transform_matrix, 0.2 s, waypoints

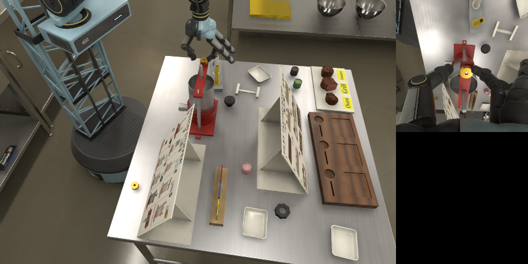R 627 136 278, 0 0 -100, 90 43 0, 40, tips 0 -32 176, 30 124 157, 0 32 178, -30 124 157. Base. Camera 1127 -638 1024, -33 48 -81, 84 54 -2
matrix: -0.429 0.903 -0.001 0.627 0.903 0.429 -0.001 0.136 -0.001 -0.001 -1.000 0.278; gripper: 0.040; thumb: 0.000 -0.032 0.176; index: 0.030 0.124 0.157; middle: 0.000 0.032 0.178; ring: -0.030 0.124 0.157
base: 0.000 0.000 0.000

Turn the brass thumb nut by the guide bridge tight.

matrix: -0.426 0.905 0.001 0.651 0.905 0.426 0.012 0.111 0.011 0.006 -1.000 0.278; gripper: 0.037; thumb: 0.000 -0.032 0.175; middle: 0.000 0.029 0.178
